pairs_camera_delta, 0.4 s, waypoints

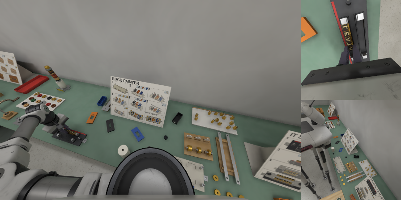R -558 204 669, 2 66 75, -27 73 -63, 13. Base. Head 0 49. Camera 677, 0 -66 -75

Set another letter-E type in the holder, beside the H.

position x=+2 y=-4 z=-5 rotation rx=+0.0 ry=+0.2 rz=+0.0 grip=+14 | base forward=-1 left=+0 turn_left=+0.0 | head pan=-0.1 tilt=+0.0
